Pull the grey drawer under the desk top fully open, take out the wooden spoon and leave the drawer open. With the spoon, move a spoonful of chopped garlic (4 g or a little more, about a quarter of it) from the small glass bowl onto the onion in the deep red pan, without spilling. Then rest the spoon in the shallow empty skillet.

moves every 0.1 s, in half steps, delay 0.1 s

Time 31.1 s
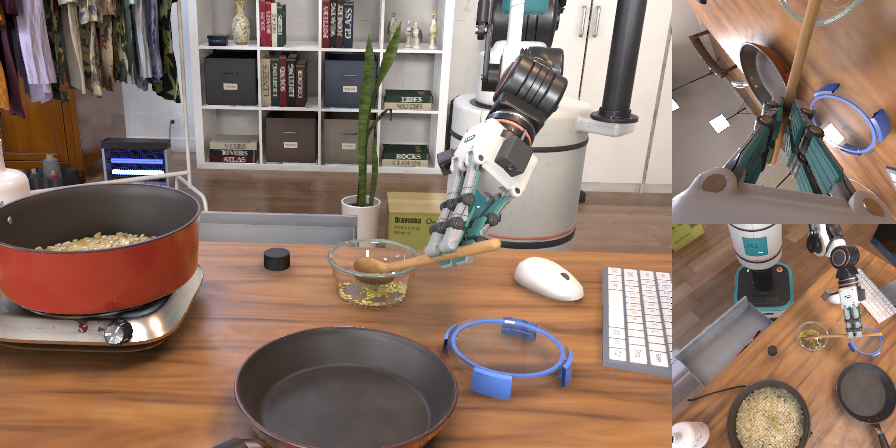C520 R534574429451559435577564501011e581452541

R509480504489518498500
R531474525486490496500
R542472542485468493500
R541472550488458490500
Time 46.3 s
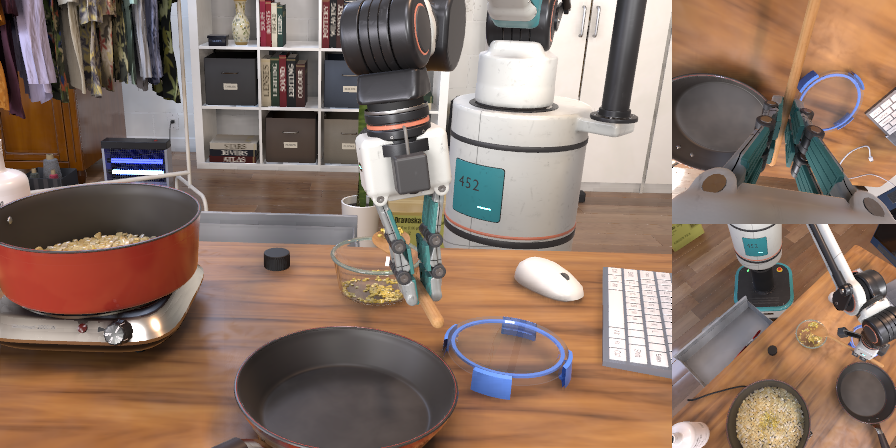C520 R524577414517598493598484510011e559484527

hold
R501494503
hold
hold
R501496503
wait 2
R503490499502490501500
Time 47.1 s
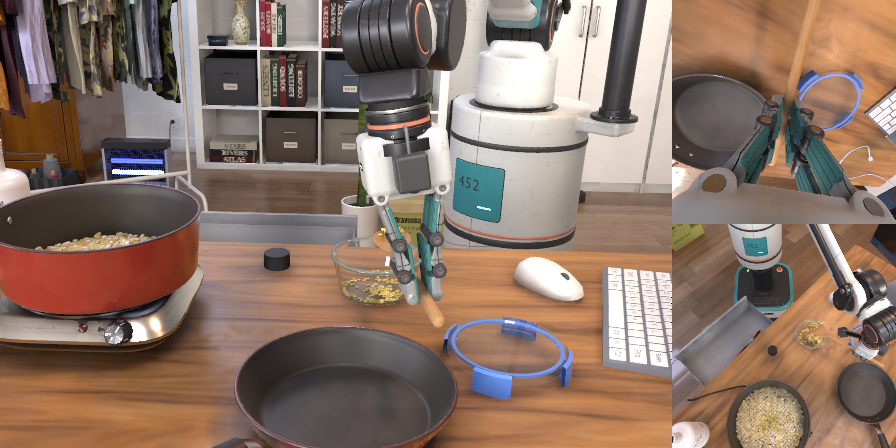C520 R524577414517598493598484510011e559484527

R506484494503476502500
R509478494504464500500
R511474498506456502500
R508472505505452503500
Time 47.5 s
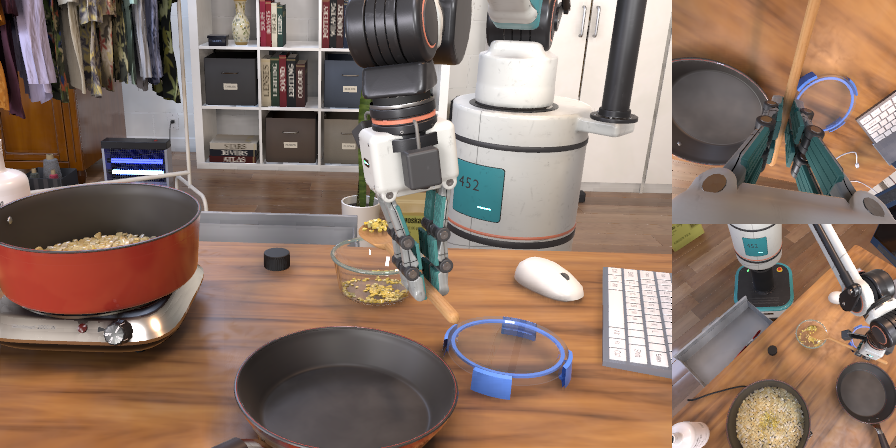C520 R525574413517598499594484530011e560490524

R509472513505448503500
R502470523505448503500
R496470528507450504500
R491470537507450504500
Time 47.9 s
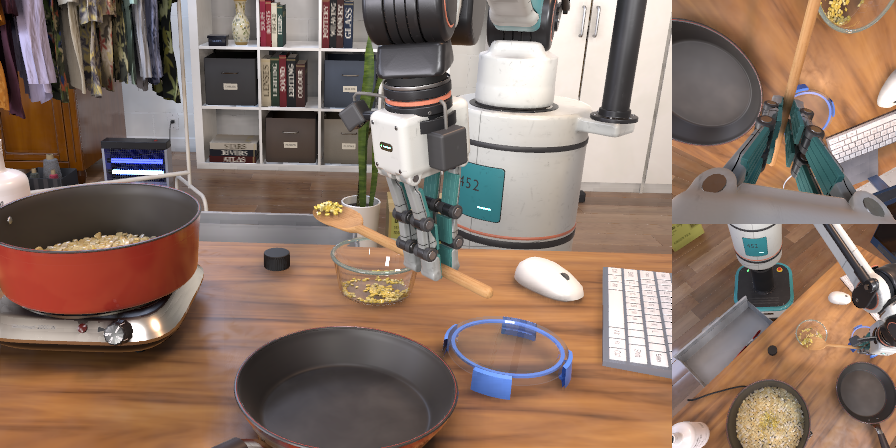C520 R526568416513599509576484563011e562490523

R485472542504450505500
R477472550504450505500
R469472556504450505500
R460476558503450502500
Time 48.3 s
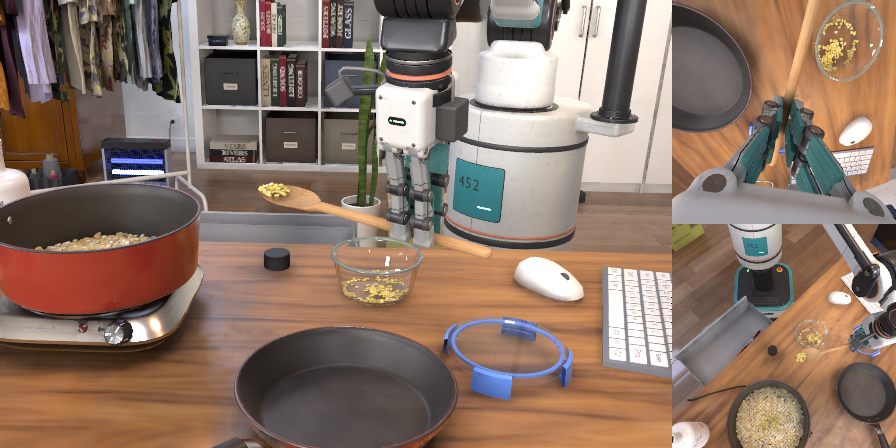C520 R522563425504599516547484587011e563477528

R451480561502448501500
R440484564500448500500
R430486564498450499500
R413488558494454498500
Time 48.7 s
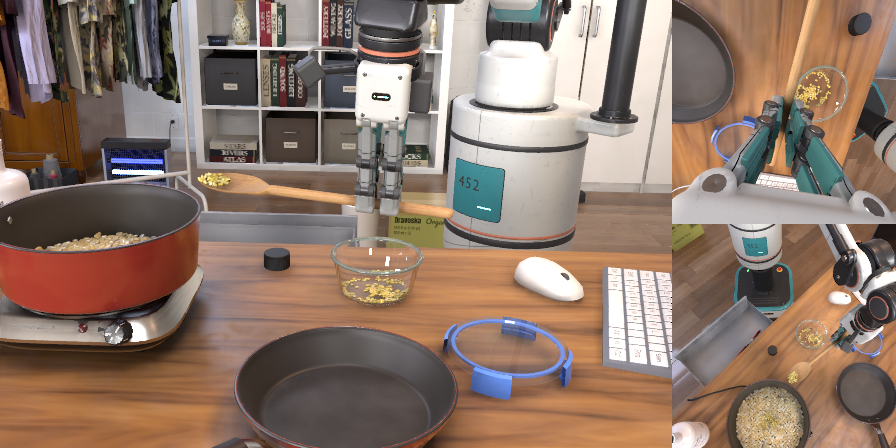C520 R510560438498599516510484598011e560466536

R400490548488458500500
R393494533482462498500
R397494524475470494500
R418492516469480482500
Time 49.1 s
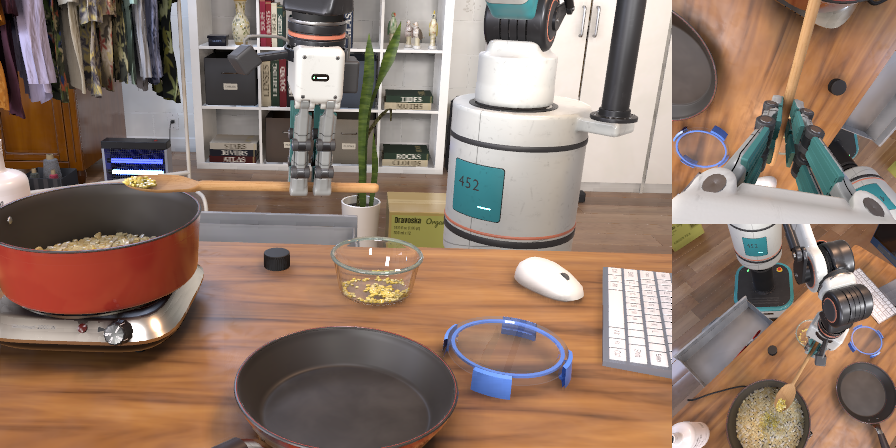C520 R488559447497600504478495598011e551463544

R447488511465490473500
R474486507463498469500
R490486505462504463500
R493486503462508463500
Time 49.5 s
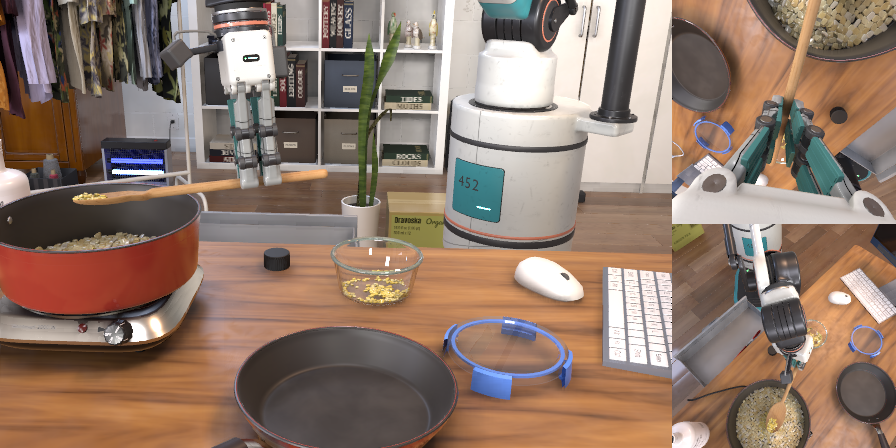C520 R478557449517596479474525593011e541462552

R492488502461510465500
R492490502460510467500
R493490503458512468500
R493492503458516468500
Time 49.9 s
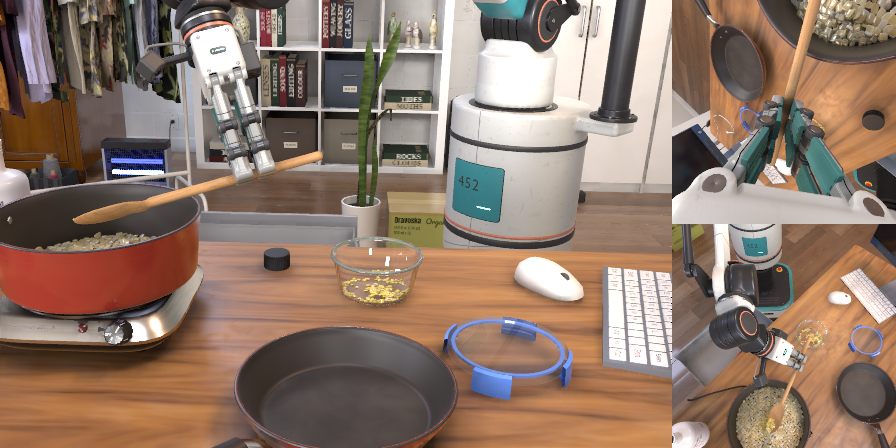C520 R476555449537579451491556582011e534464558

R496492502459516471500
R494492501461516472500
R494494501462516473500
R494494501469514478500
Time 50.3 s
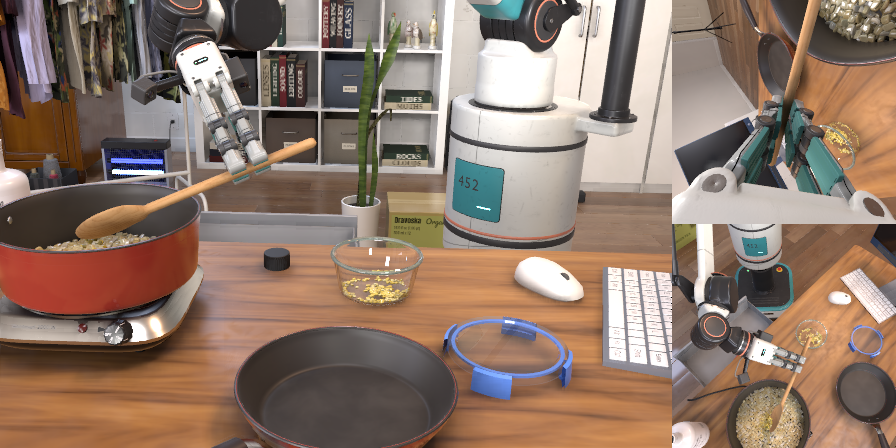C520 R474554449544551426514577562011e528467561

R496494502478510483500
R499496502488506492500
hold
hold
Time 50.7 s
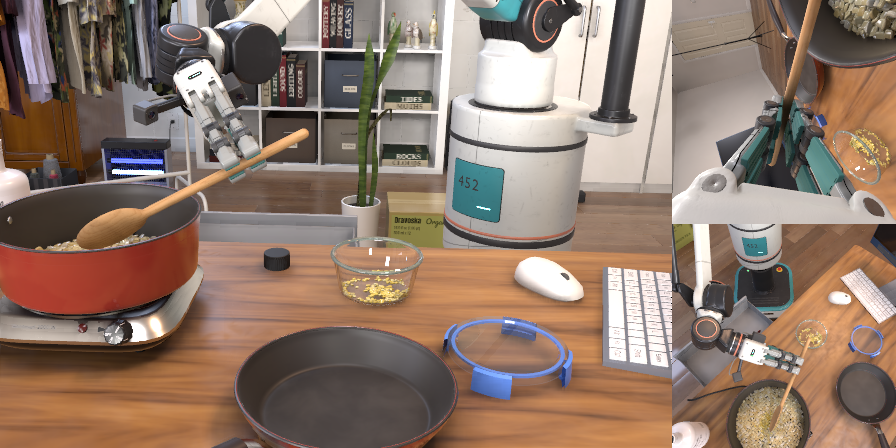C520 R473554449543536417525583549011e526469562

hold
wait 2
R503498499
hold
hold
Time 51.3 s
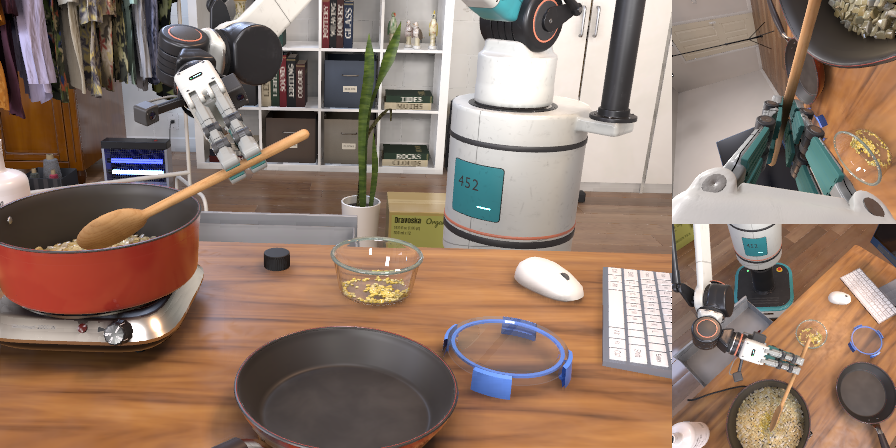C520 R473554449543536417525583549011e526469562

hold
R505492503506496509500
R510488507516492520500
R516484505524488532500
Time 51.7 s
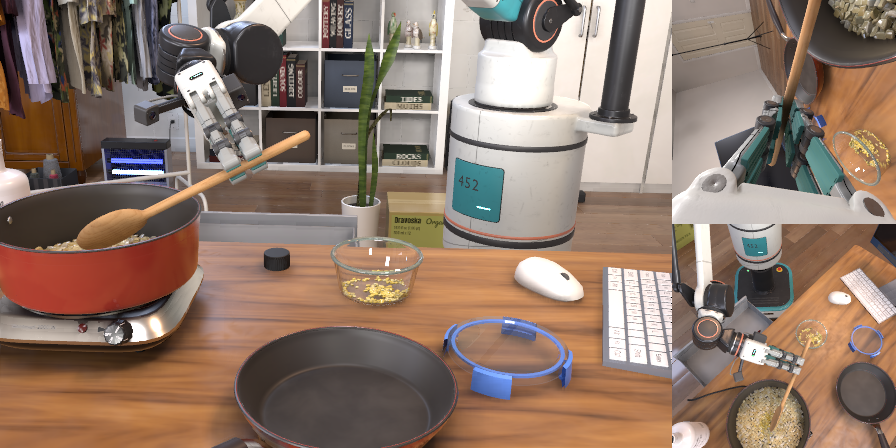C520 R474554449543541419520582553011e528466562

R519480503533486541500
R529478495537482543500
R545478486538476541500
R570484469533468531500
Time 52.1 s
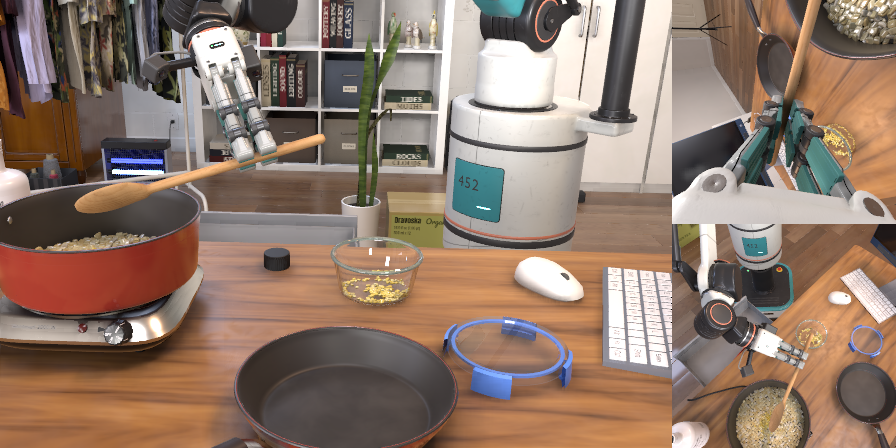C520 R478551449537567435494571570011e536458562

R593492455527462517500
R600508448523460512500
R596524447521460511500
R589540450520462510500
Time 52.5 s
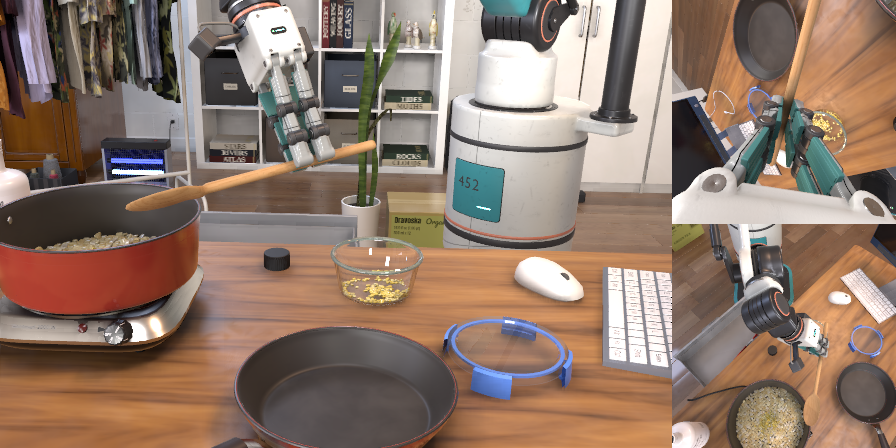C520 R499551438538586465459549577011e547461549

R584552454517464511500
R579562456516466513500
R571568456514468511500
R557574451513474509500
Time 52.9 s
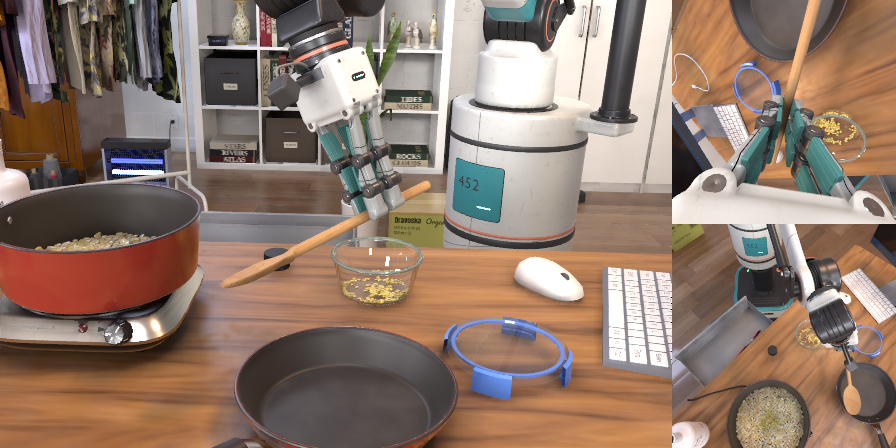C520 R517564428536592487436535568011e553474535

R543572452512482503500
R524556459508490498500
R508536469505498496500
R503514485502500497500
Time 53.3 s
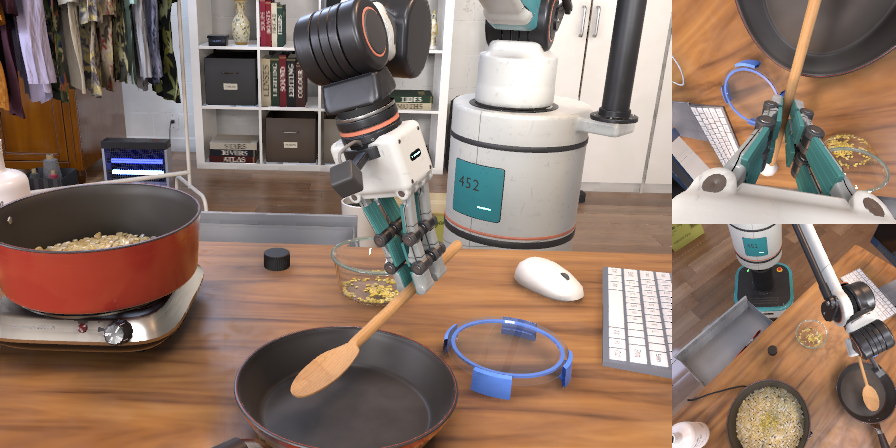C520 R525579417536593500427528563011e553497525

R501502498501500498500
hold
R501496503
hold
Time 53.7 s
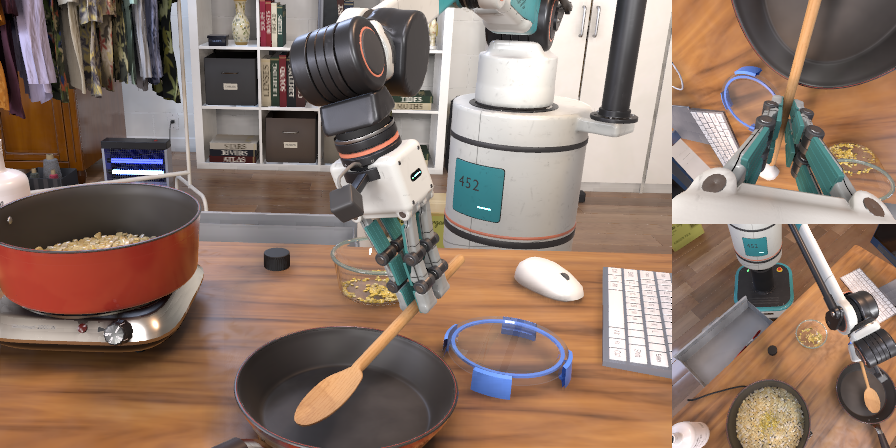C520 R525580416537593501428528563011e553500524

hold
R498494503
hold
hold
hold
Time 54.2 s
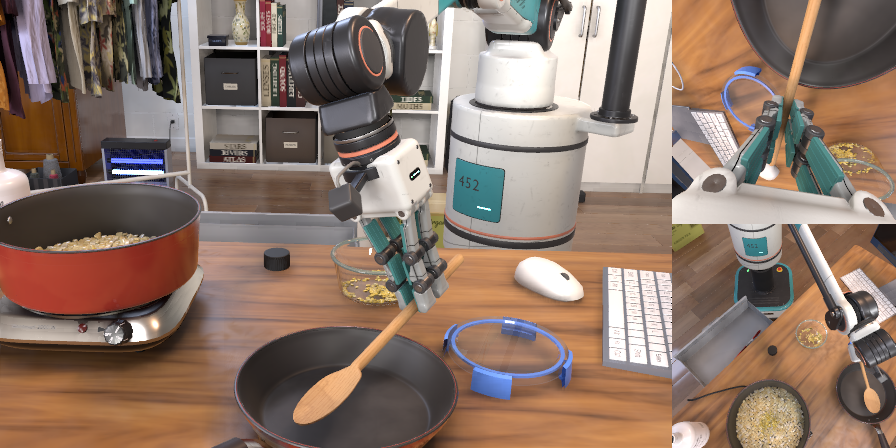C520 R525580416537593501428528563011e553500524

R501512506
R503528507500500500500
R501528506
R501518503500500500525
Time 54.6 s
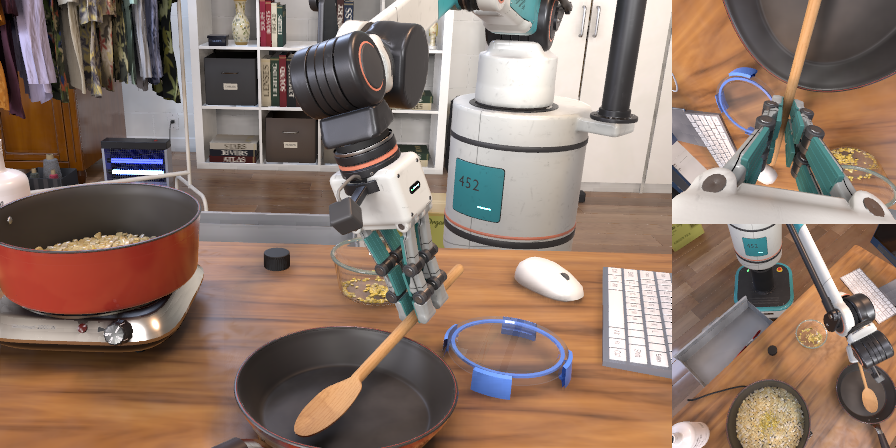C520 R525585417537593501428528563011e553501524

R501508503
hold
hold
hold
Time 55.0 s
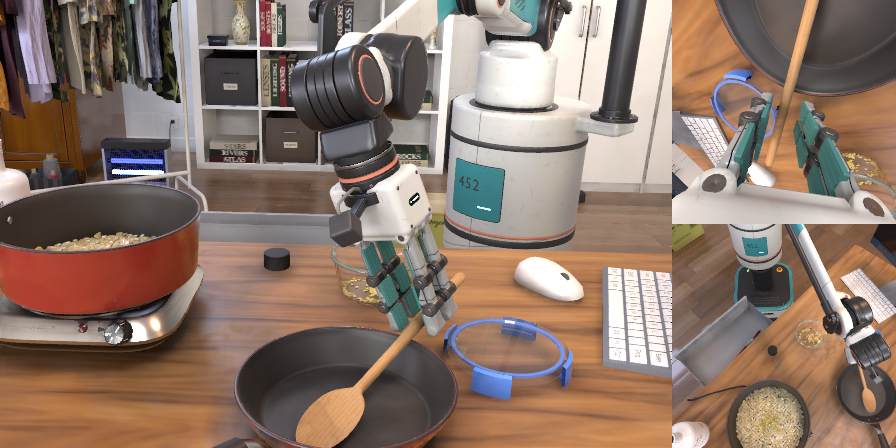C520 R525587417537593501428528563036e553502523

hold
hold
hold
hold
R493474503500500500510
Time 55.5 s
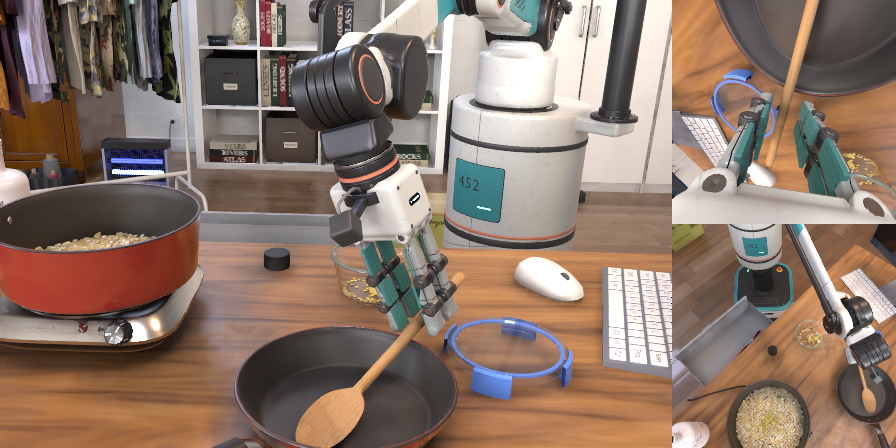C520 R525587417537593501428528563036e553502523

R488450504500500500528
R489426514497502505500
R496416524492504512535
R508424536489506517500
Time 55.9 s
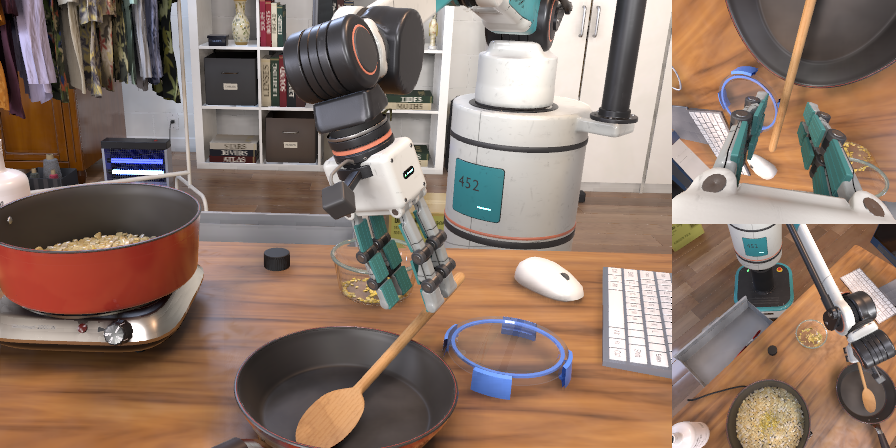C520 R523575418534594500428527564070e554488527

R517442540488506518500
R522448543487506520510
R527444551485508524500
R528440556484508525507
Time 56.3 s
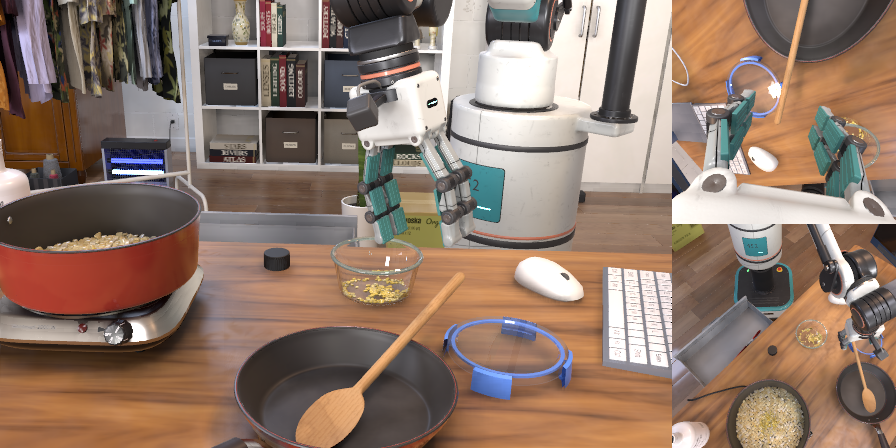C520 R527563427520597489427523565084e563459540

R524448551486508522500
R518460538489506517500
R509478520493502510500
hold
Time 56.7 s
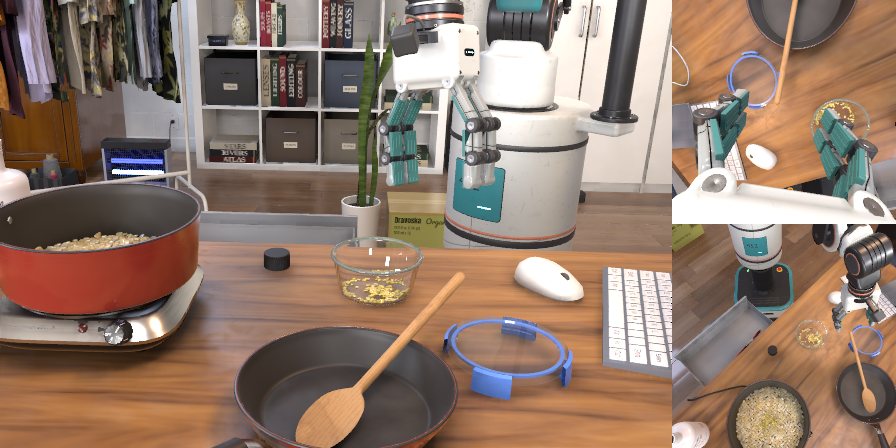C520 R531553436504597478428518567090e571445552

hold
hold
hold
hold
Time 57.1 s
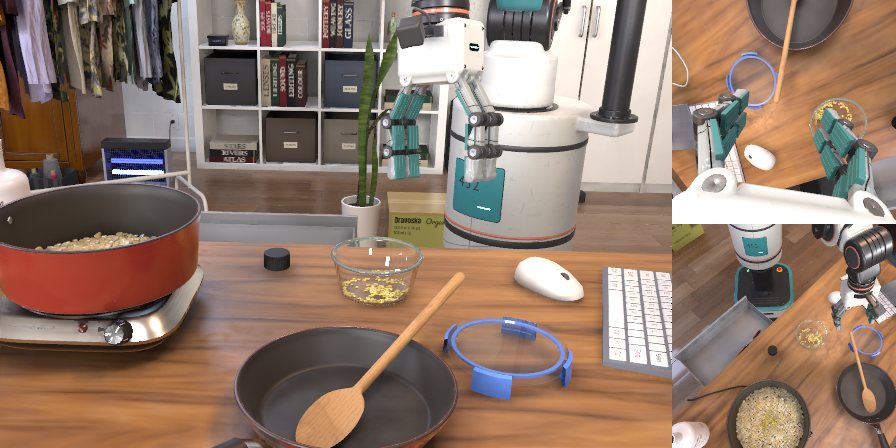C520 R531553436504597478427518566090e571444552

hold
hold
R501496503
hold
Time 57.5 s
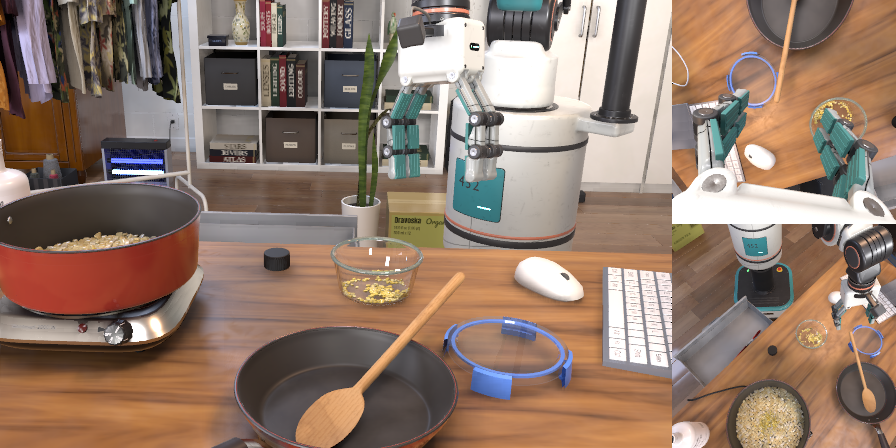C520 R531553436504597478427518566090e571444552

hold
hold
hold
hold
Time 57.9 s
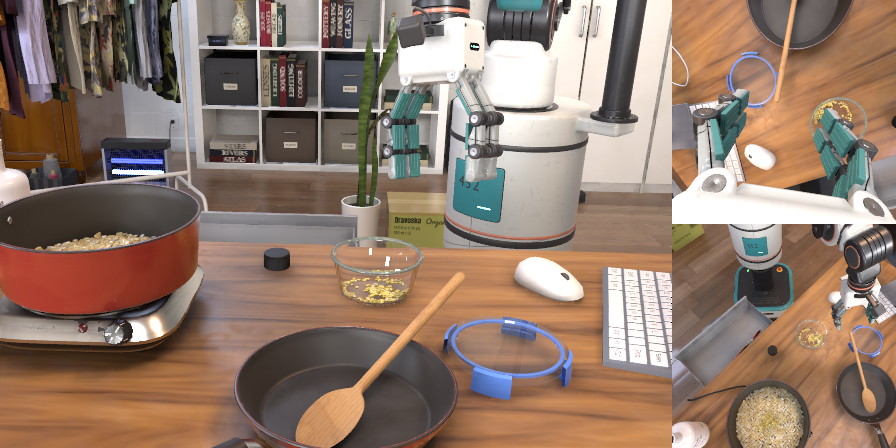C520 R532553436504597478427518566090e571444552

done
